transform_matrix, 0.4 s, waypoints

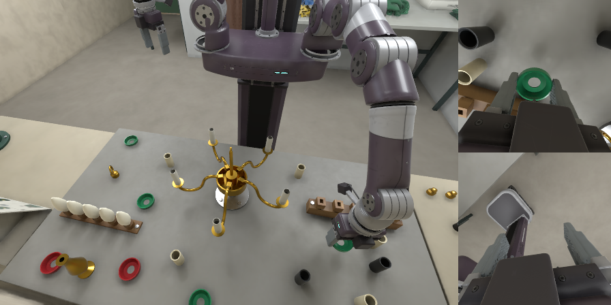R 68 -405 325, 0 1 -100, -46 -89 -1, 94. L 578 295 69, 0 0 -100, 18 -98 0, 55. Base. Camera 825 47 670, -63 -15 -76, -21 98 -3
right matrix: 0.889 -0.459 -0.005 0.068 -0.459 -0.889 0.009 -0.405 -0.008 -0.006 -1.000 0.325; gripper: 0.094
left matrix: 0.983 0.183 0.001 0.578 0.183 -0.983 0.001 0.295 0.001 -0.001 -1.000 0.069; gripper: 0.055
base: 0.000 0.000 0.000

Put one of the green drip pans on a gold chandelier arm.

right matrix: 0.889 -0.459 -0.003 0.069 -0.459 -0.889 0.010 -0.406 -0.008 -0.007 -1.000 0.325
left matrix: 0.998 -0.061 -0.010 0.575 -0.061 -0.998 0.000 0.179 -0.010 0.001 -1.000 0.179; gripper: 0.045
